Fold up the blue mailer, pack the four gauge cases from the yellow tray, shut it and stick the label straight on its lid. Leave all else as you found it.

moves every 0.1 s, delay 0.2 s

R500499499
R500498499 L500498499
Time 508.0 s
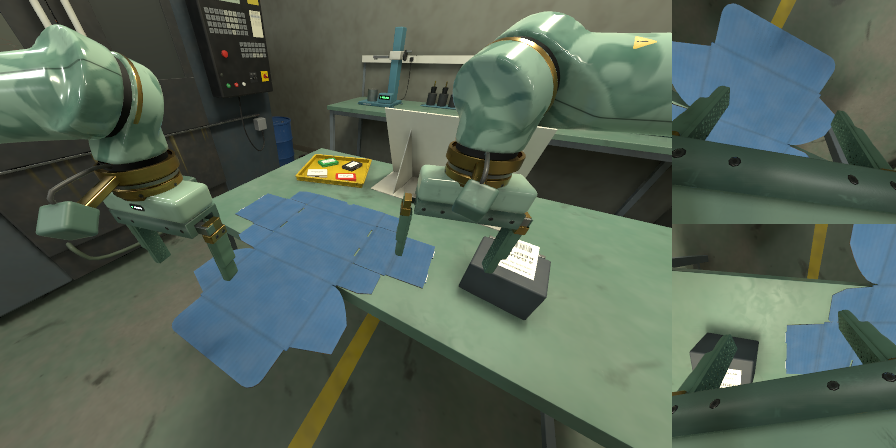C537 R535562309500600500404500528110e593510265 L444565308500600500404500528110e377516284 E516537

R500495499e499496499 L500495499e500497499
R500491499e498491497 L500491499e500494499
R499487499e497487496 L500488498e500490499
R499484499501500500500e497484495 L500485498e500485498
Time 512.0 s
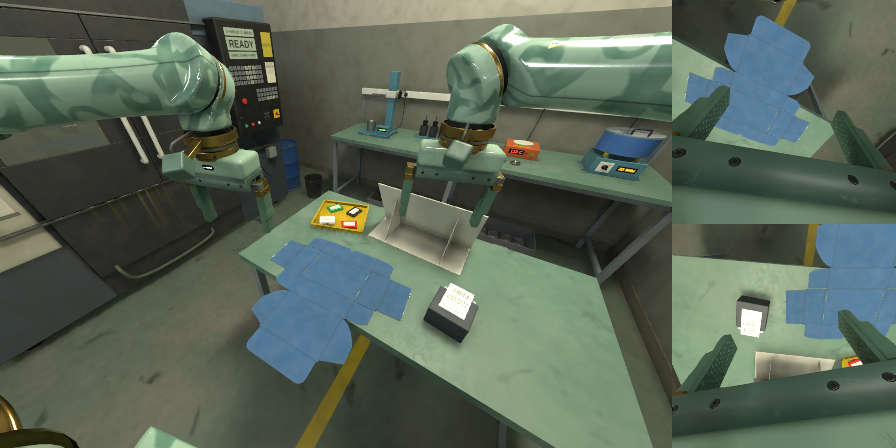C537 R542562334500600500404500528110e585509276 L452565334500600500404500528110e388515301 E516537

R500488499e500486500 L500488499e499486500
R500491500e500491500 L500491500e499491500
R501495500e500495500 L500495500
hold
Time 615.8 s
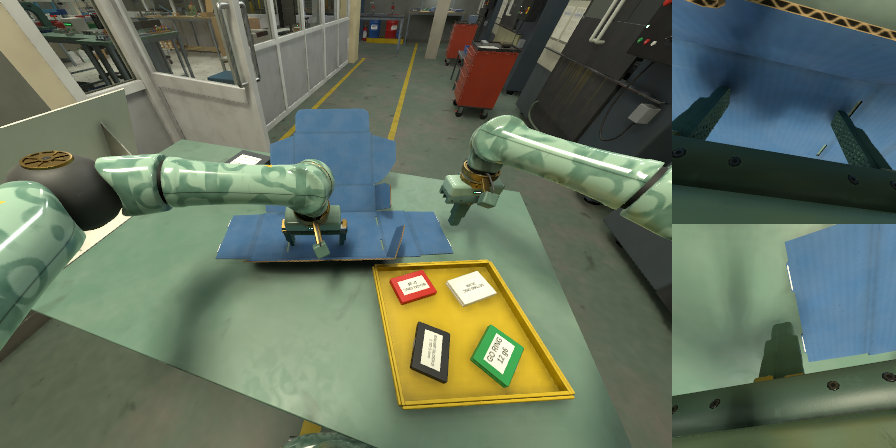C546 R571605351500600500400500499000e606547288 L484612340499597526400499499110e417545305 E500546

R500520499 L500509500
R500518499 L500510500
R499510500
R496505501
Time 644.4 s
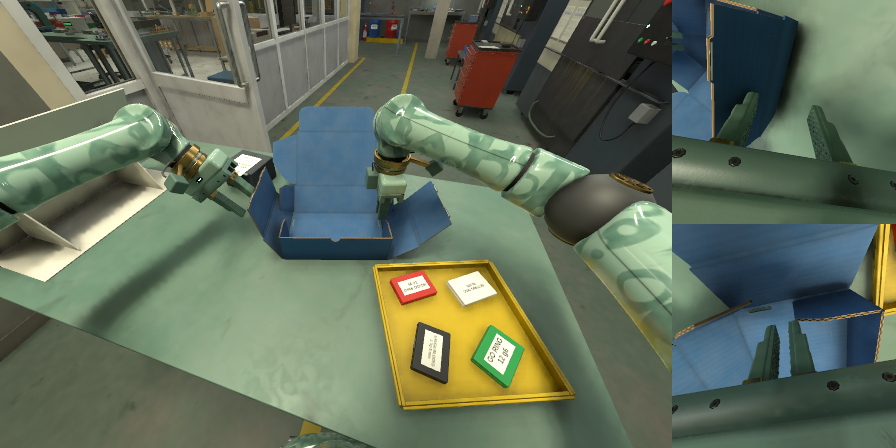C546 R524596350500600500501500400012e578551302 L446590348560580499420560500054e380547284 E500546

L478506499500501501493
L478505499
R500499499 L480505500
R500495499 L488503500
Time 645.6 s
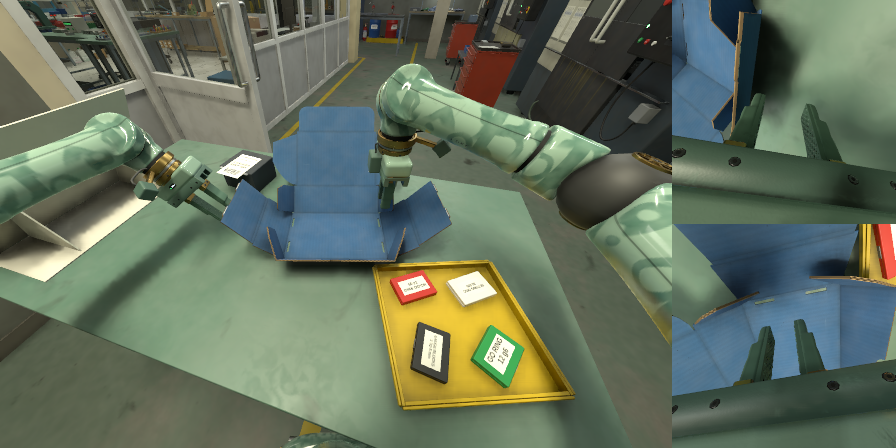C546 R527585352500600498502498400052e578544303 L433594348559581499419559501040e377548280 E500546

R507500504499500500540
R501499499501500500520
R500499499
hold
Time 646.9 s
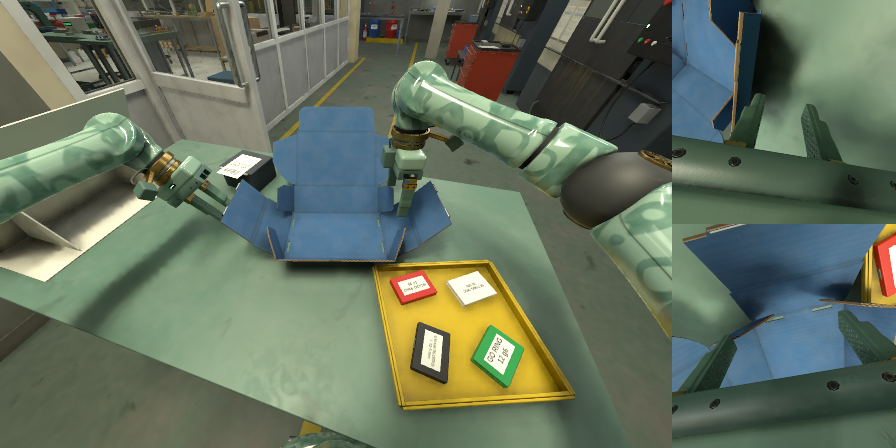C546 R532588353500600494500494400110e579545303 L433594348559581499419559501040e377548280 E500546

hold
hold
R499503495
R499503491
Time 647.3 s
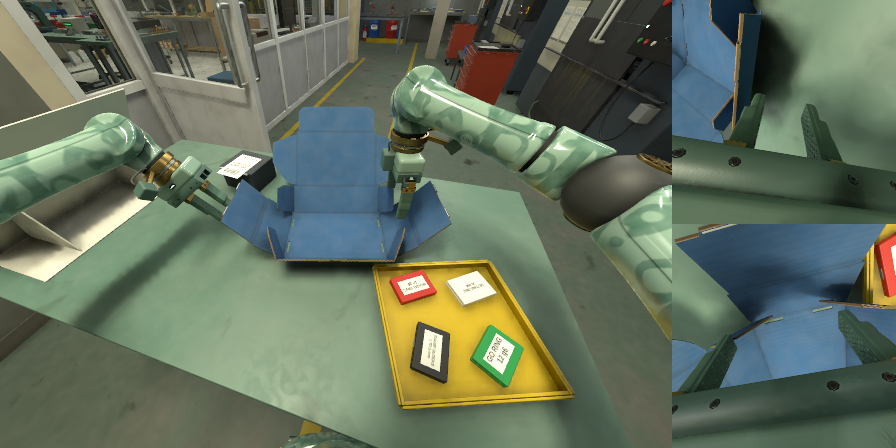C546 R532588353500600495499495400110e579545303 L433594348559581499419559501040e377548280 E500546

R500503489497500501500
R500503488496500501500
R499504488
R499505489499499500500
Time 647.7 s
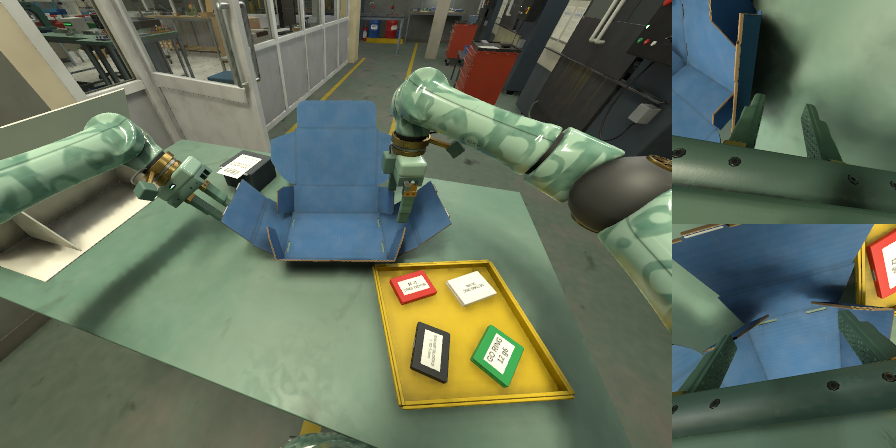C546 R532588349500600494499494400110e582545302 L433594348559581499419559501040e377548280 E500546

R500506490501499500500
R499506491502499501490
R497506495
R493504499497500500479 L502498500500501500507
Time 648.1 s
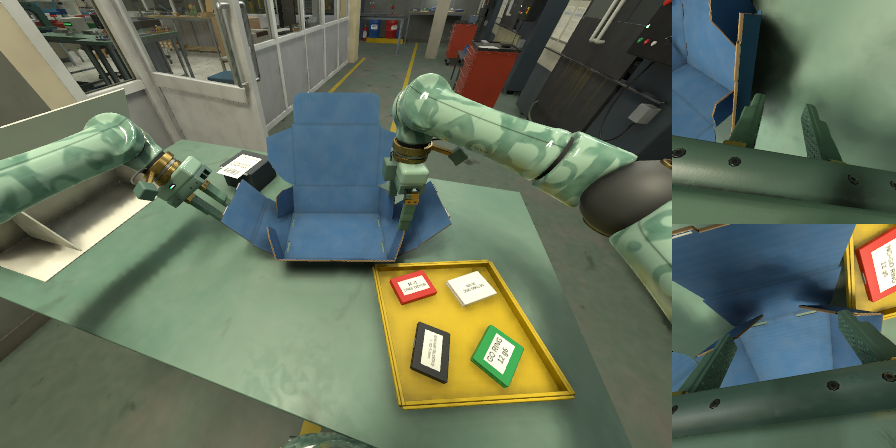C546 R531590345500600497500497400103e586546300 L433594348559581499419559501040e377548280 E500546

R490505501 L512491500500501498500
R490505502497500500481 L522484501500501497514
R491507502497500500500 L524485500
R491507503498501500485 L522489500500500500519
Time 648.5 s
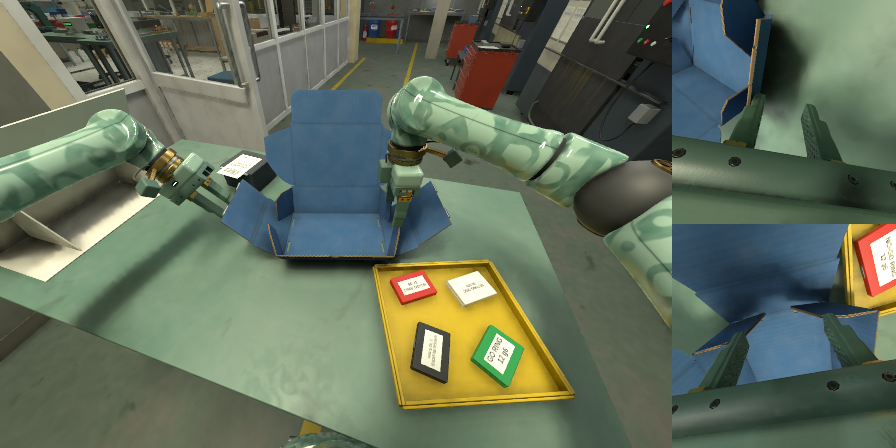C546 R528591345500600493499493400061e582546302 L438590348561579498421561502042e378548282 E500546

R490509503 L521493500
R492509502500501501487 L520495500500500500507
R496512502501500501500 L521497500
R499510502503500500491e501512499 L522499500500500501507
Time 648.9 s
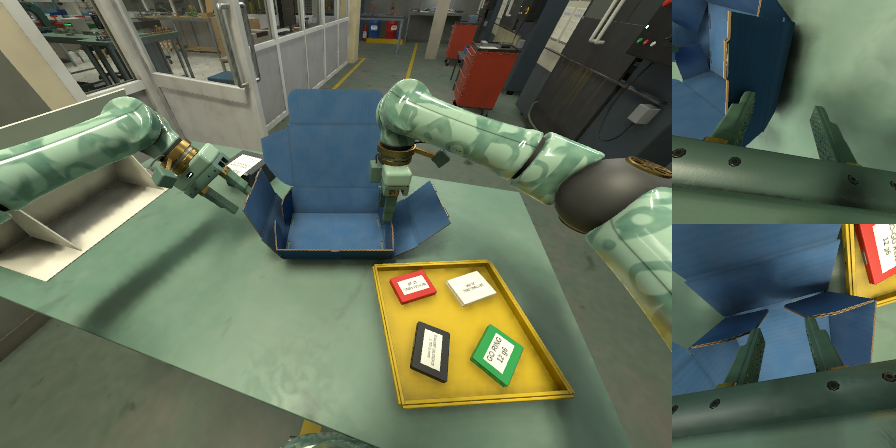C546 R524592347500600492498492400030e578547303 L447587348561579498421561502068e381546285 E500546

R500512503505500500500 L522502500
R500505502506500501500 L520502500
R500500500505500500500 L512501498
R500500499
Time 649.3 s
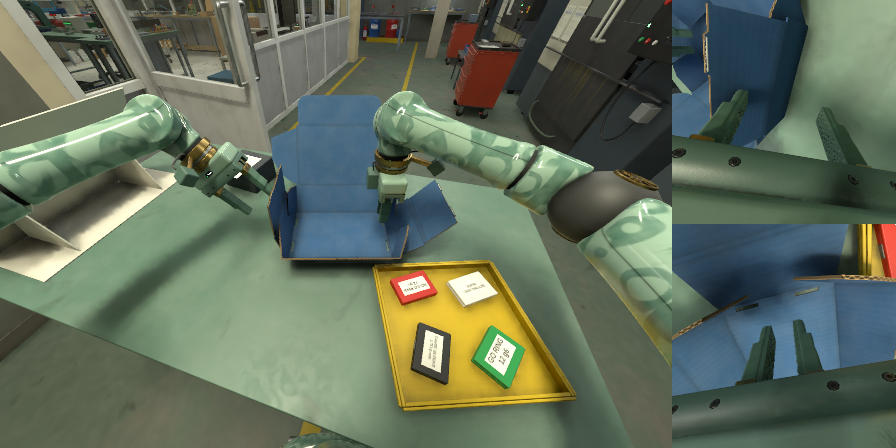C546 R524596347500600498498498400021e579551302 L456587347560580498420560502074e384546288 E500546

hold
R500500500500500500493
hold
R500499499
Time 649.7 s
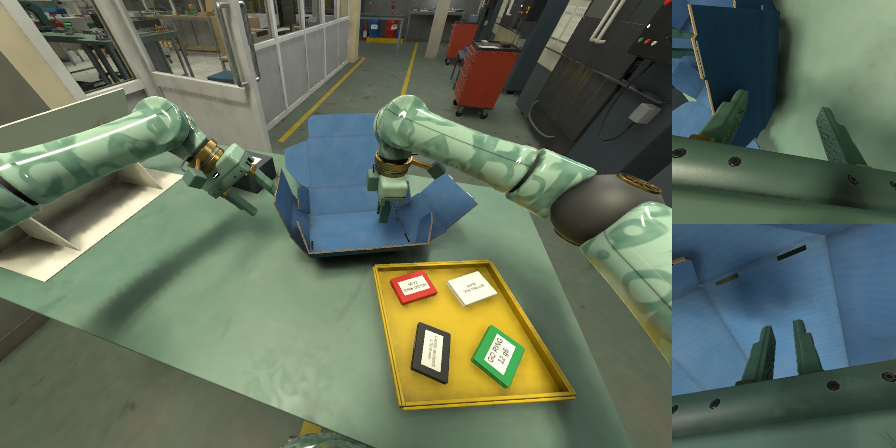C546 R524596347500600500498500400019e580551302 L457587347560580498420560502074e385546288 E500546

hold
hold
hold
hold
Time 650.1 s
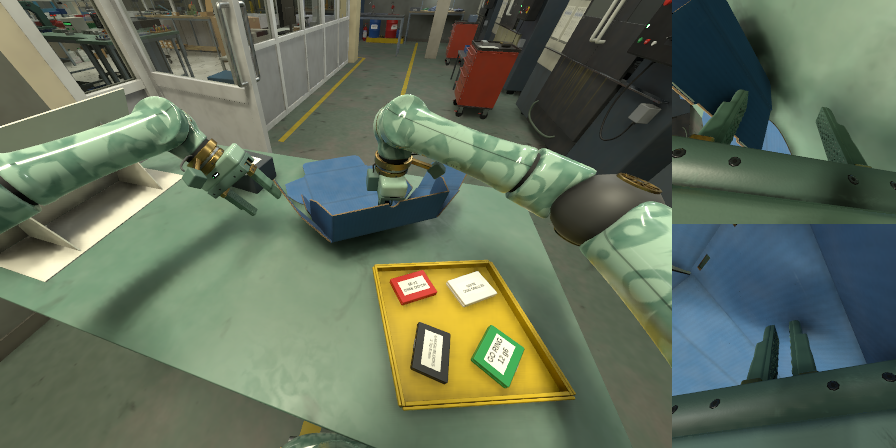C546 R524596347500600500498500400014e580551302 L457587347560580498420560502074e385546288 E500546

L488497496500500500485e493495494
L477493493500500500465
L475484492
R500500499 L479475493500500500475
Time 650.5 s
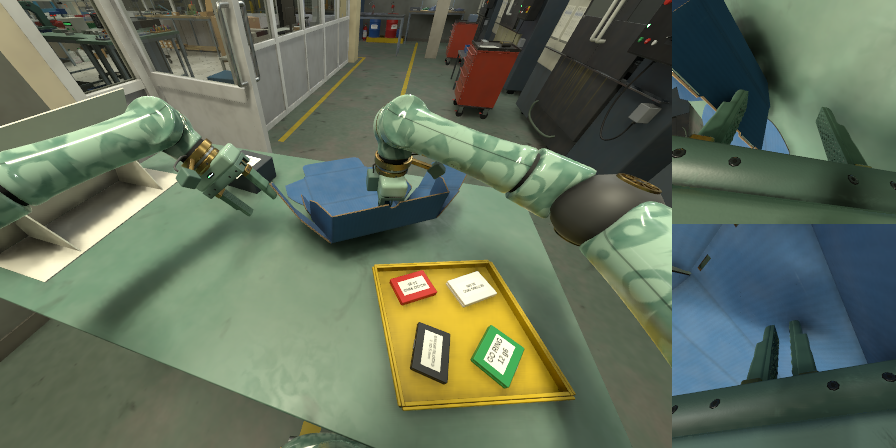C546 R524596347500600500498500400014e579551302 L453587346560580498420560502060e383546287 E500546

R501504497 L488464496
R502508494 L497460497501502501500
R502511493 L504472493503507502500
R502513493 L507487489505513504496
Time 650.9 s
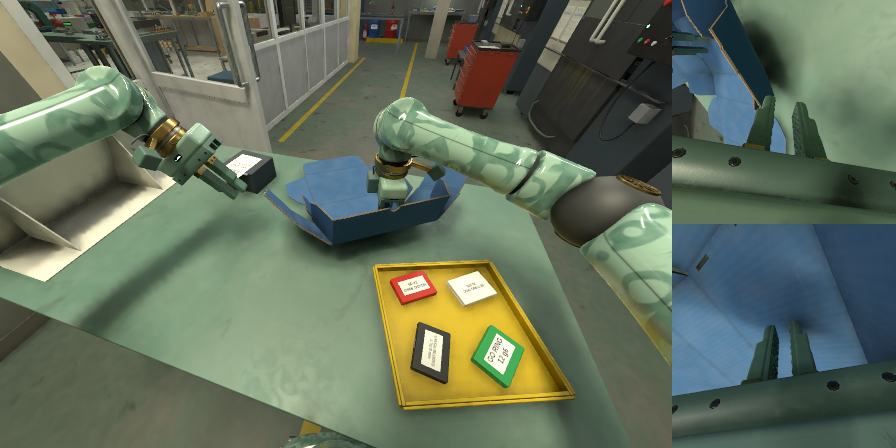C546 R524598346500600500498500400014e581552301 L446572344560580499420560503020e379539283 E500546

R501515494 L507494487507516505500
R501514495 L507495486507517505500
R501513498 L508495486507516505500
R500512503 L510495487507516505497
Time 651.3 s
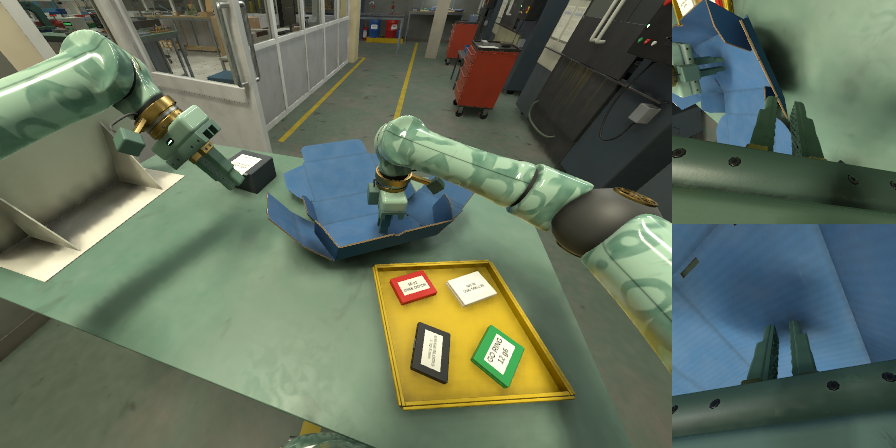C546 R525604344500600500498500400014e582556300 L449568339554584494419553526016e380537284 E500546

R498512507 L511496489506516505500
R497511508 L512497492506516505500
R497508507 L514497494507517505500
R498505505 L515497495507517505496
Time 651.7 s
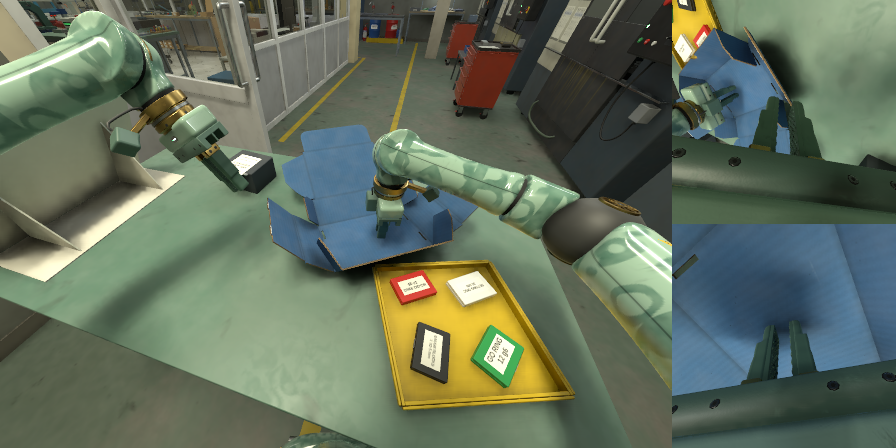C546 R524610346500600500498500400014e580560300 L454567334545589490425543550013e383535287 E500546

R499504502 L516498498507516505500
R500504500 L516499500507516505500
L515500501507516504500
L515500502507516504500
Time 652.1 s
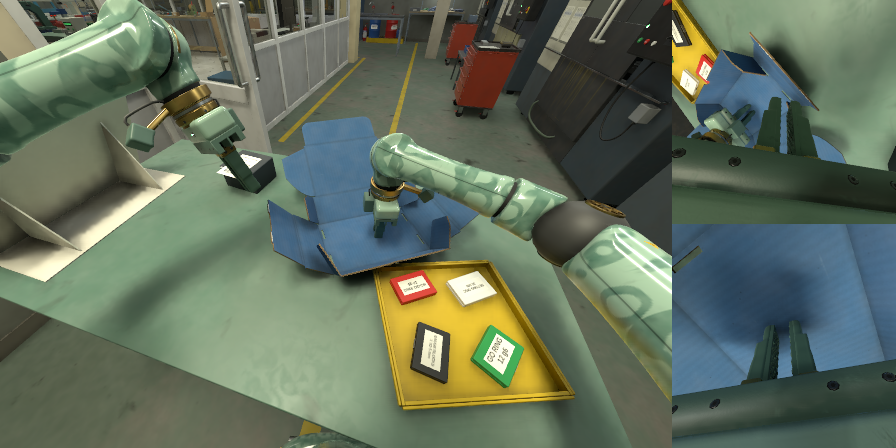C546 R524611348500600500498500400014e578561301 L459566334537593490436533570008e388533290 E500546

L515501504507516505500
L516500504507516505503
L515500504507516505503
L515501504507516505489
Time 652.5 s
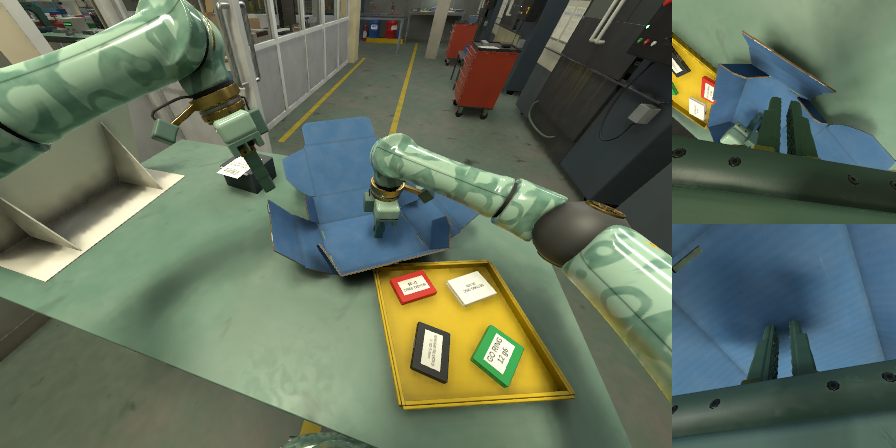C546 R524611348500600500498500400014e578561301 L467566335527596492456519588011e398532297 E500546

L515501504507515504500
L515501505507516505500
L515500504507516505500
L514500504507515504500
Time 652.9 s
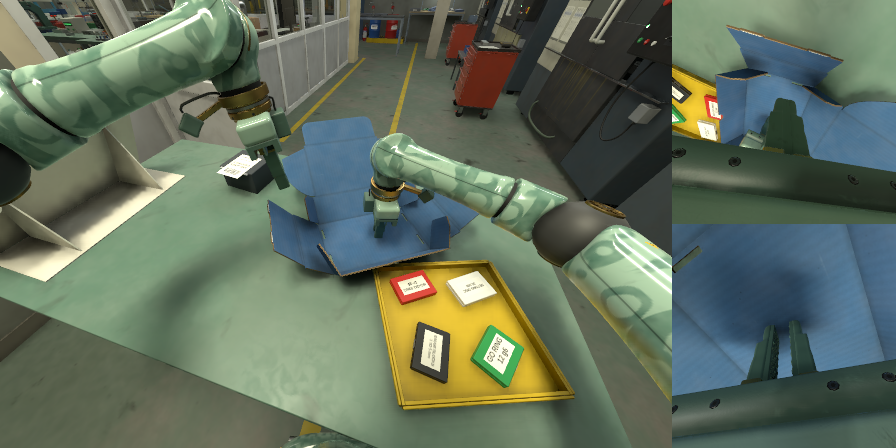C546 R524611348500600500498500400014e578561301 L472566337519598496475509596000e404532300 E500546

L508500502505509502500
L503500501
L500500500500500500500
hold
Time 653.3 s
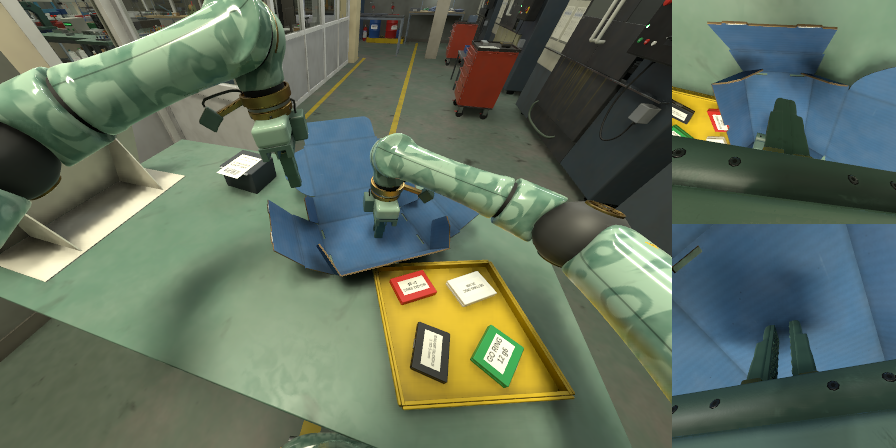C546 R524611348500600500498500400014e579561301 L477567338514599501493500600000e410531302 E500546

L503501500
L518508500501499500500
L533517501
L538525501502498500500
L534530501502498500500
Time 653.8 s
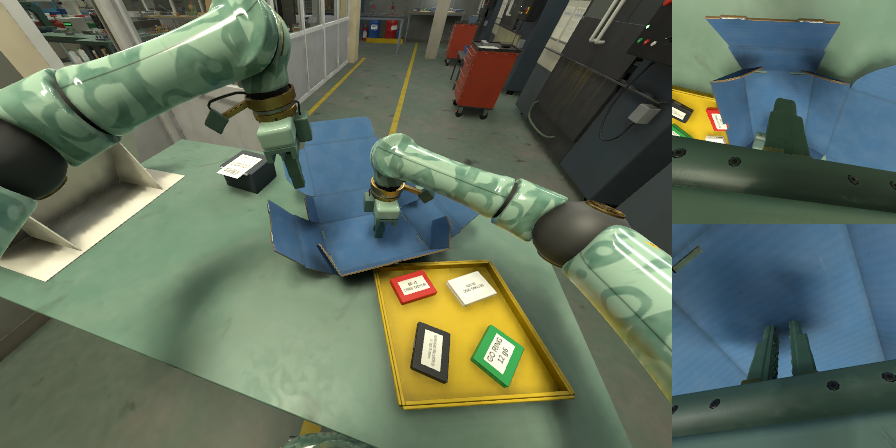C546 R524611348500600500498500400014e579561301 L483569338514599502492499600000e416533304 E500546

L524536501502498500500
L516542501502498500500
L509545500502498500500
L505546499502498500500
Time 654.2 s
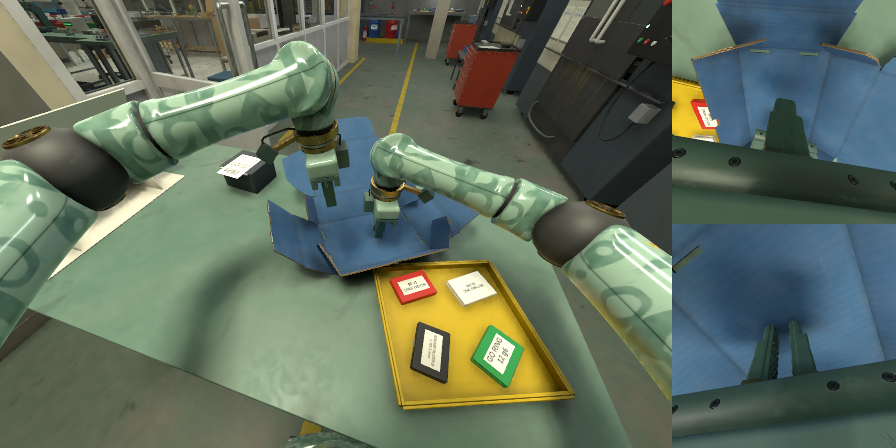C546 R524611348500600500498500400014e578561301 L494581339513599504490497599000e423540306 E500546

L503546499503499500500
L503543500502499500500
L502530500501499500500
L501516500
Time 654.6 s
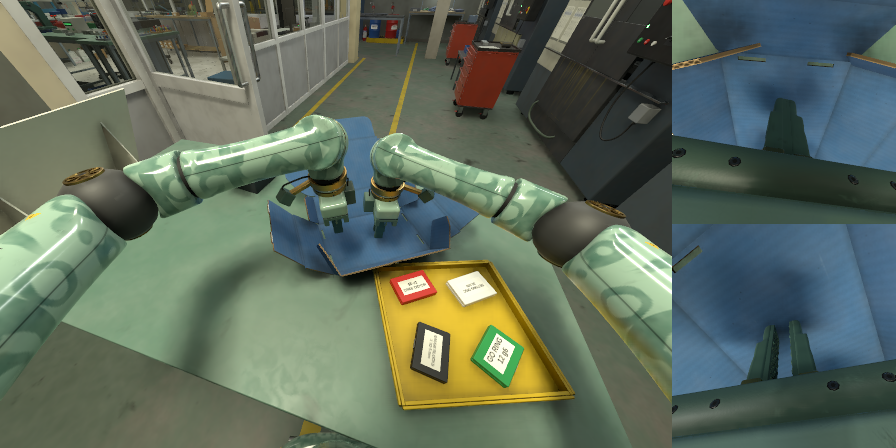C546 R524611348500600500498500400014e579561301 L498604339513599508487494599000e425555305 E500546

L500509499
L500507500
L500505500
R500504500 L500504500
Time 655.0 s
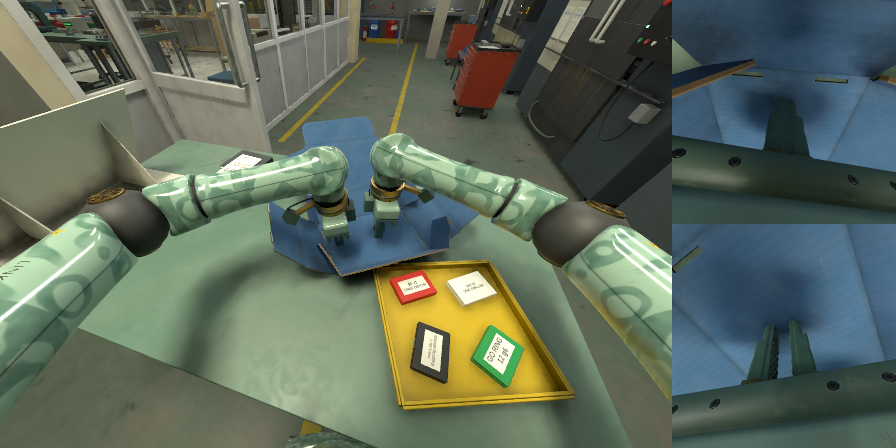C546 R524611348500600500498500400014e578561301 L498611339512599509486493599000e426559305 E500546

R496504500 L495503501
R491504500501500500500 L490503503500501500500
R486504500502499500500 L485503505500502500500
R484504500502499500500 L481503507500502500500
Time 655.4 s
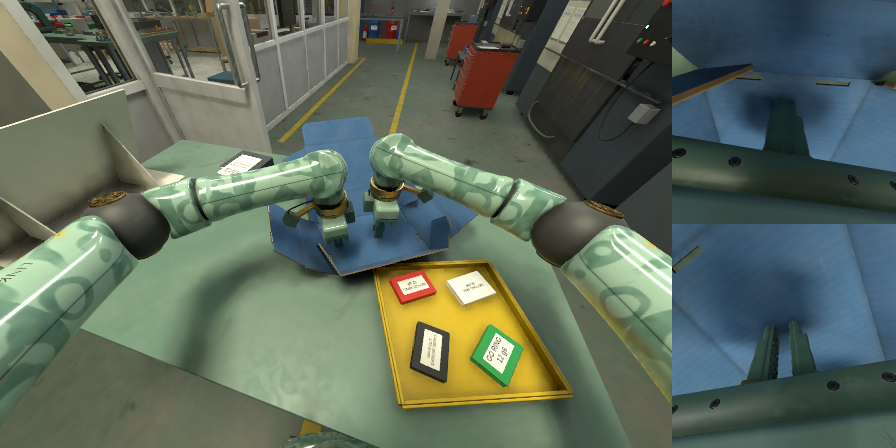C546 R522611348500600501498501400014e577561301 L497612339513599509487493599000e423559305 E500546

R481504501502499500500 L479503508500503501500
R480504501503499500500 L477503508500503501500
R479504501503499500500 L476503508500503501500
R479504500503499500500 L476503509500503501500
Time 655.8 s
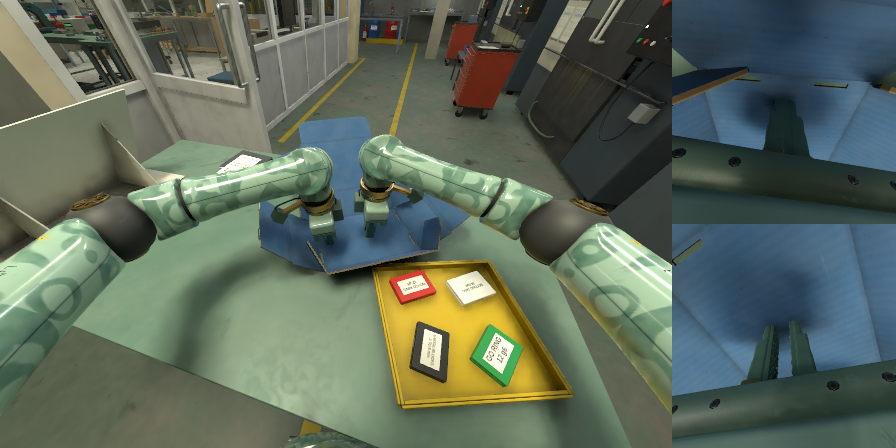C546 R516611349500600504499504400014e572561303 L490612342513599508491493599000e418560303 E500546

R479504500503499500500 L477504509500503500500
R479504501503499501500 L478504509501503500500
R480504500503499501500 L479504508501502501500
R482504500 L480503507500502501500
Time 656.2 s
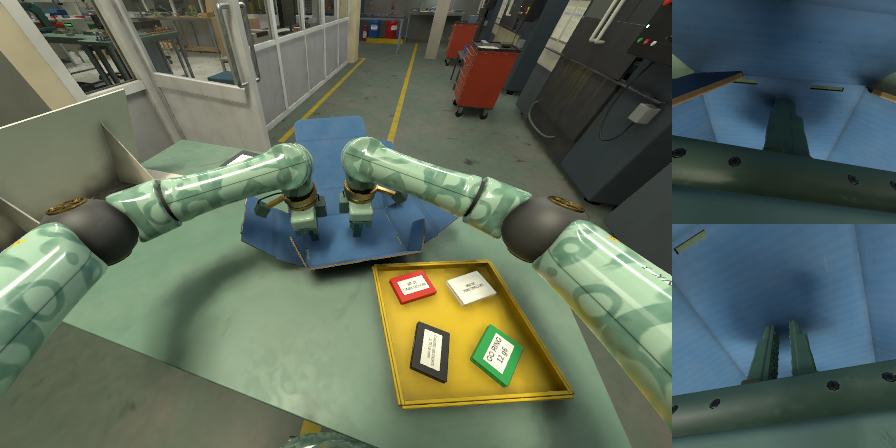C546 R508611349501600508501508400014e566561304 L481612345514599507495493600000e412560302 E500546

R485504501502500500500 L483503506500502501500
R487504500 L486504506500502501500
R492504500 L491504504
hold
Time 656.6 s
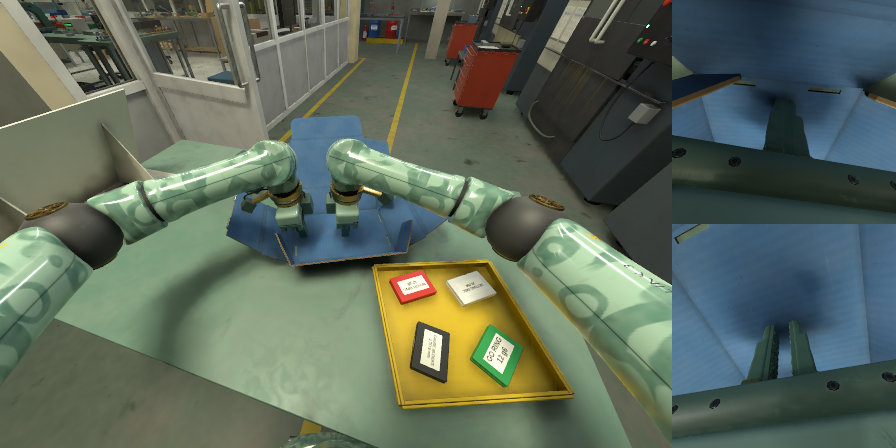C546 R501611350501599512501512401014e561561304 L474612347514599507499493600000e409560301 E500546

R498504500
hold
L498502501
L498497501
L498490501500499500528
L500475500498498502500
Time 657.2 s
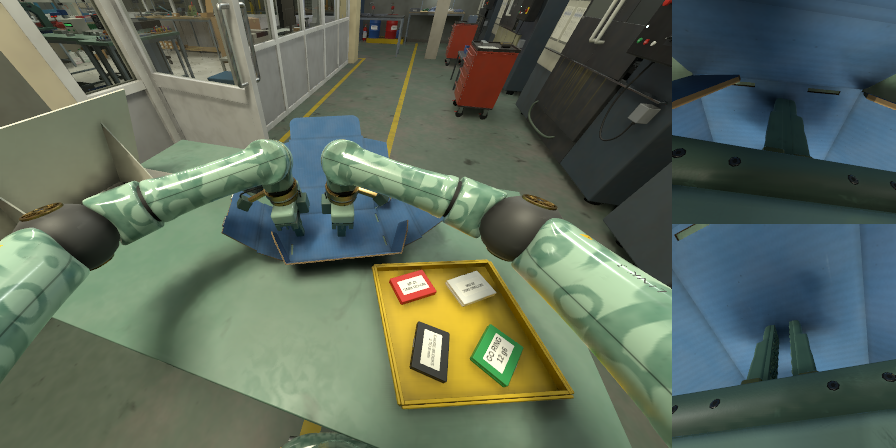C546 R500611350500599512501512401014e560561304 L473612348514599507499493600000e408560300 E500546

L501462499496498503540
L501458499496497504527
L499459500495496505537
L491463504495496504500
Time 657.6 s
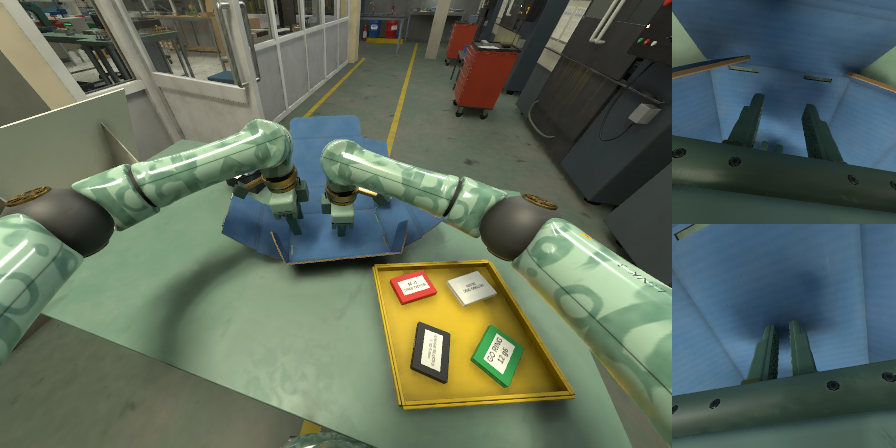C546 R500611350500599512501512401014e560561304 L473600348510599504497497600055e410550303 E500546

L482471508495497504528
L471487513495497504500
L468501515495497504500
L478505510497498503500
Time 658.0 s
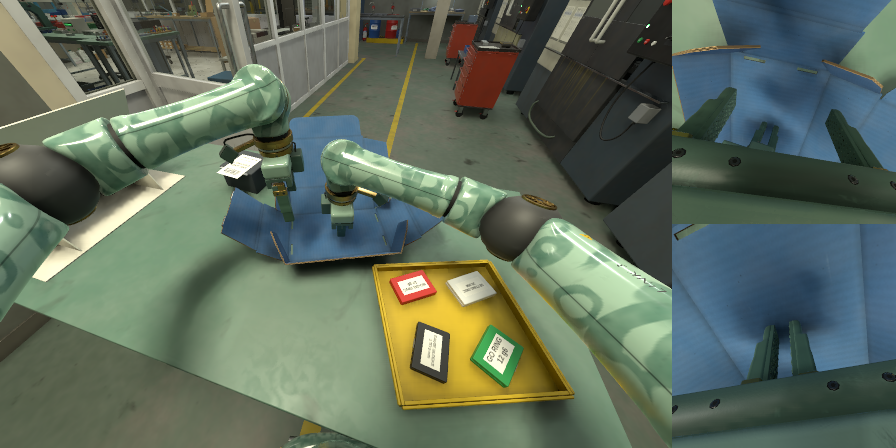C546 R500611350500599512501512401014e560561304 L467585350504600497491503600110e412540304 E500546

hold
hold
hold
L499505501
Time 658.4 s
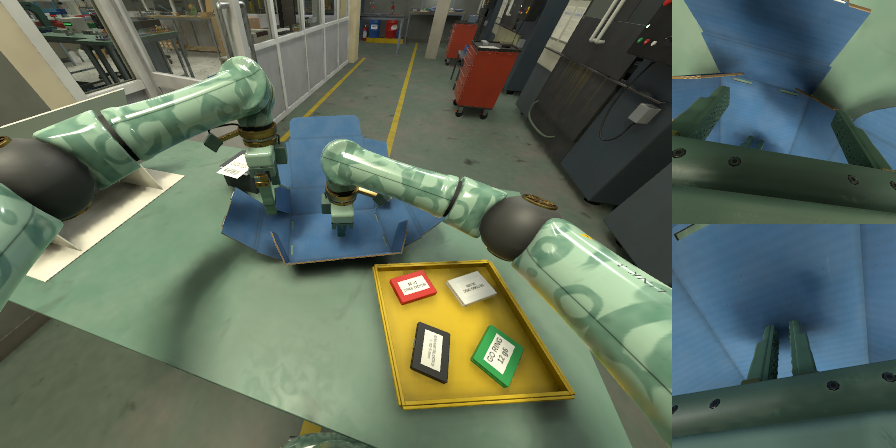C546 R500611350500599512501512401014e560561304 L460586353501600493488507599110e412540304 E500546

L498509501500499500500
L498510501
L500508500
L501506500
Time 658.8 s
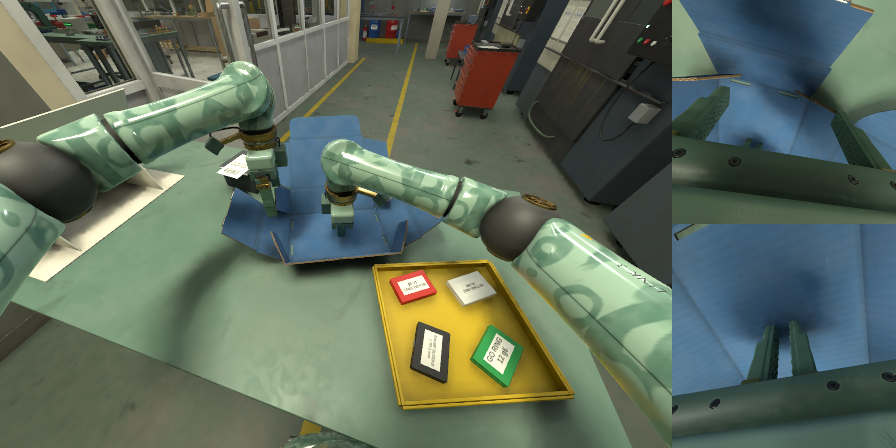C546 R500611350500599512501512401014e560561304 L459589354500600493487507599110e412541304 E500546

hold
hold
hold
L502504494
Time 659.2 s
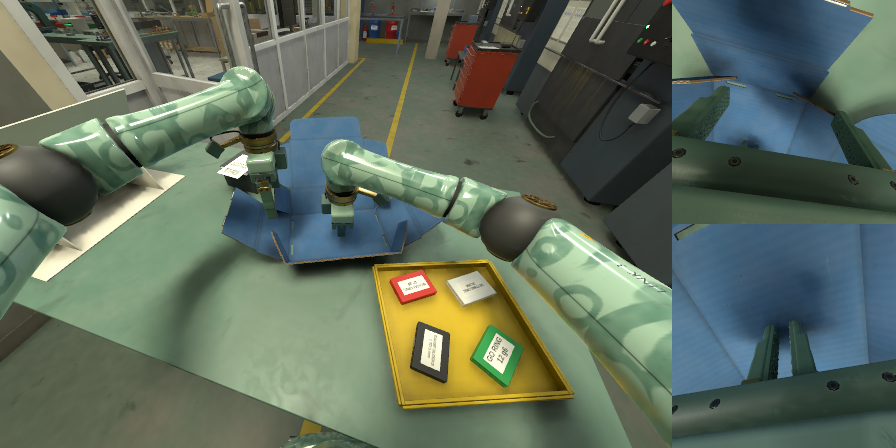C546 R500611350500599512501512401014e560561304 L459590354500600495487505599110e412542304 E500546

L502503489
L503503487497501499500
L503503488
L503504489496501499500
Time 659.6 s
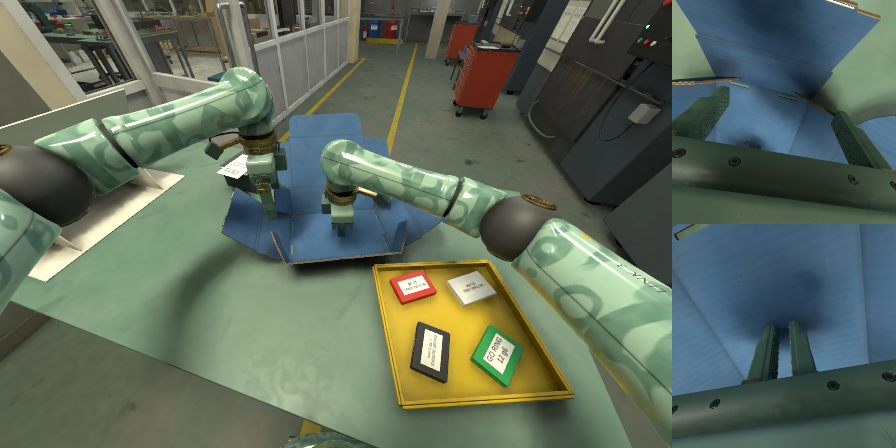C546 R500611350500599512501512401013e560561304 L459589352500600495487505599110e409542303 E500546

L502504489
L502506488
L502506488498500500500
L502506489496500500500
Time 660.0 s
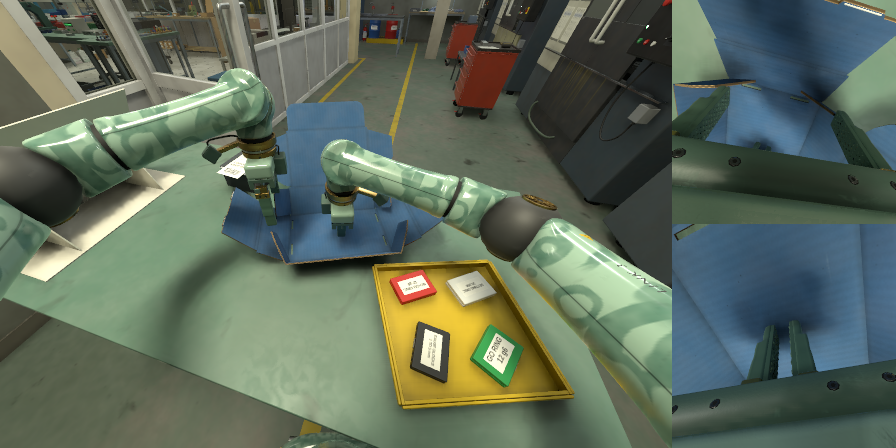C546 R500611350500599512501512401013e560561304 L460589347501600494487507599110e407541302 E500546

L502504491494500499500
hold
L501504498
hold
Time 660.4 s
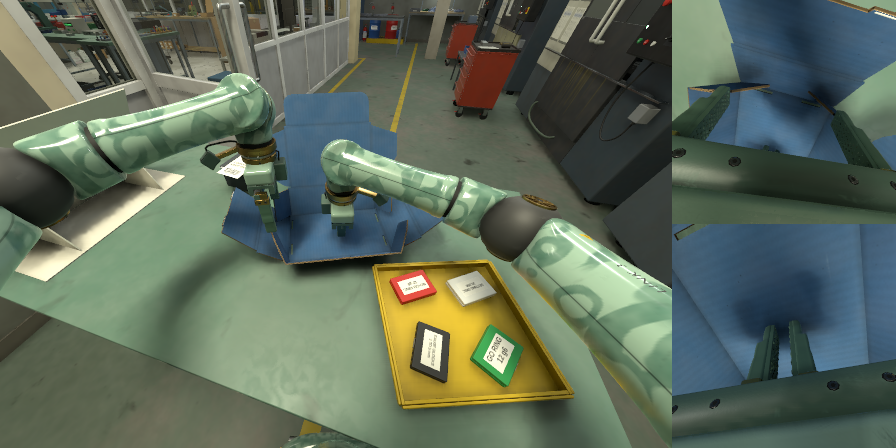C546 R500611350500599512501512401013e560561304 L461590343501600490486510599109e406541302 E500546

hold
L500506500502501500500
L500508501505500500493
L502508501503500500500
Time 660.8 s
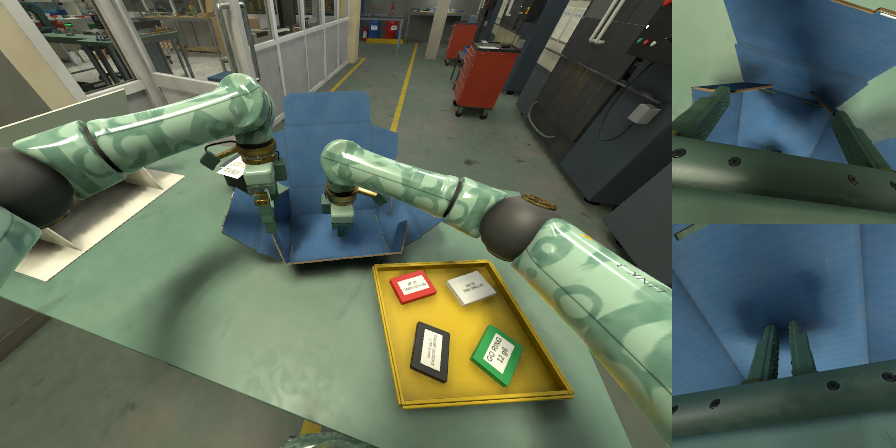C546 R500611350500599512501512401013e560561304 L461590343501600491486509599109e405541301 E500546

L505507501499501500481
L509508501
L509507501498500500484
L509509501497500500500
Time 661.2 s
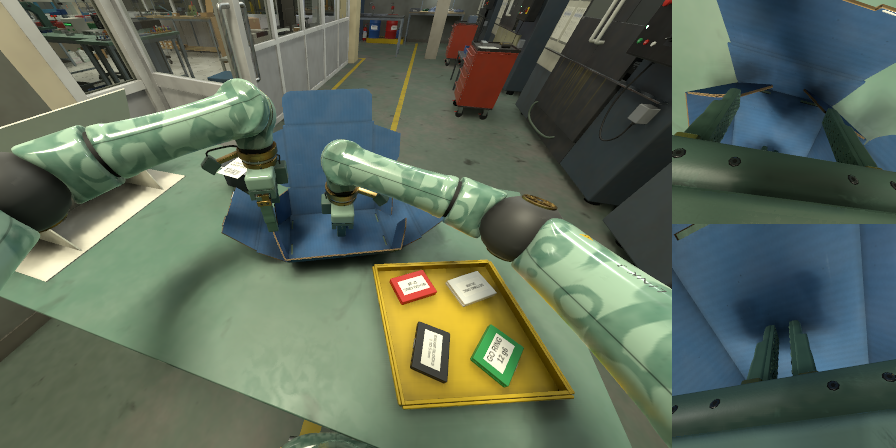C546 R500611350500599512501512401014e560561304 L461591344500600495486505599086e406542301 E500546

L509508502498501499486
L508510502498502499500
L508508502498501500494
L505509501
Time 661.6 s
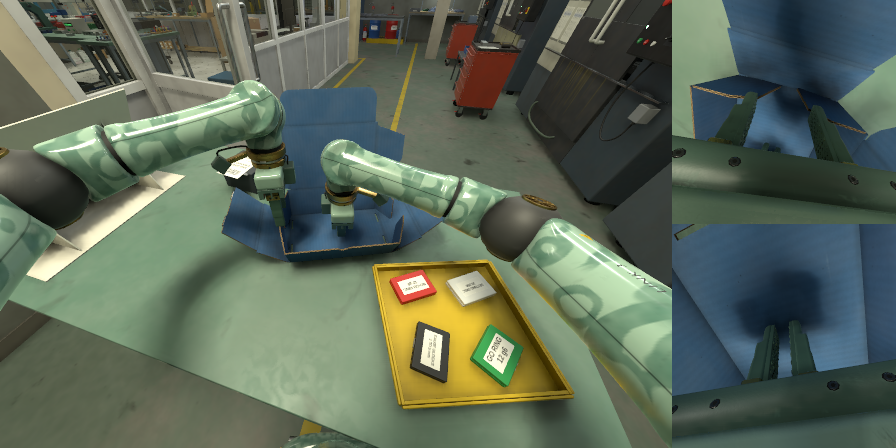C546 R500611350500599512501512401013e560561304 L465592345501600493487507599053e409543303 E500546

L502507501
hold
hold
L501508501497505499497
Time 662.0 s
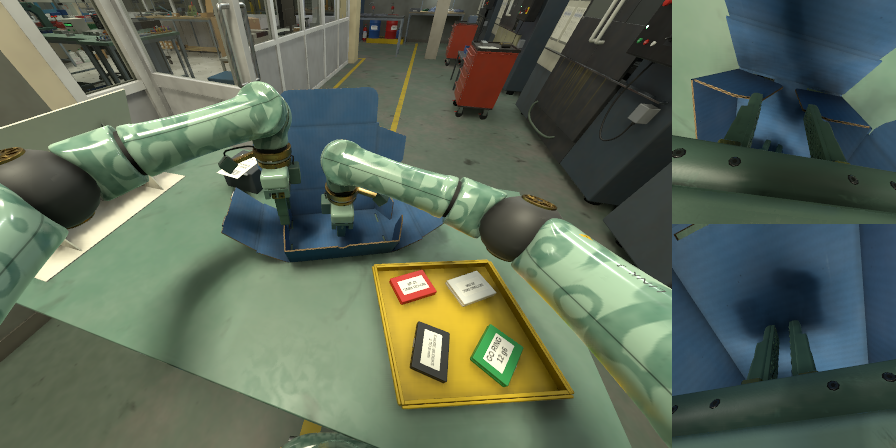C546 R500611350500599512501512401013e560561304 L467593345501600491488509599046e412543304 E500546

L503509502495508499488
L503510503
L502509503501499501493
R500504499500500500500 L501510503503496501500
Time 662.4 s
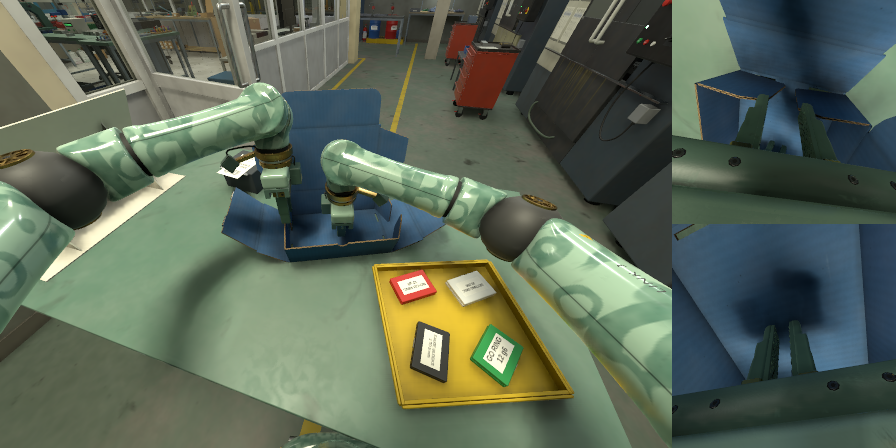C546 R500611350500599512501512401013e560561304 L468594345501599488493512599032e414544304 E500546

L501509502503496500495
L500510502504496500500
L500509501506498501495
L499510501509499502500
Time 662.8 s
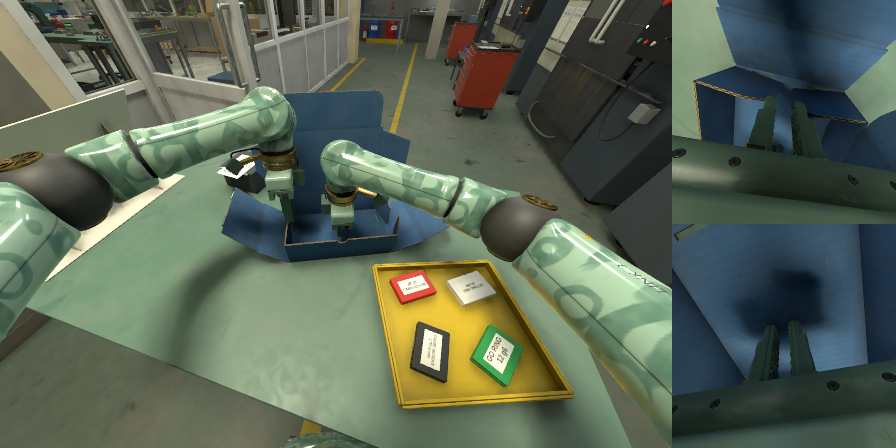C546 R500611350500599512501512401013e560561304 L469595346501600491490509599017e413545304 E500546

L499509501510499502500
hold
hold
hold
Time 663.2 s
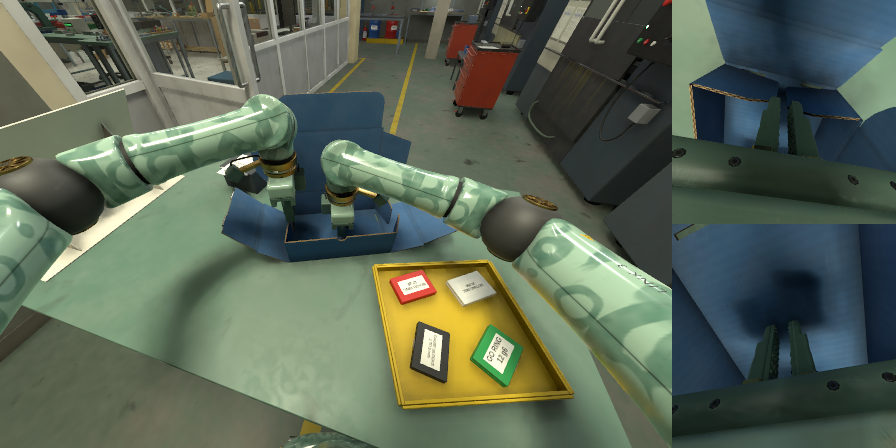C546 R500611350500599512501512401013e560561304 L469596347500600504488496599010e411546303 E500546

R500498500 L499508500500500500503
R500490500500500500504 L499508500500500500503
R501473500500499500500 L499508500499500501503
R504458500499498500503 L499508499499499501503
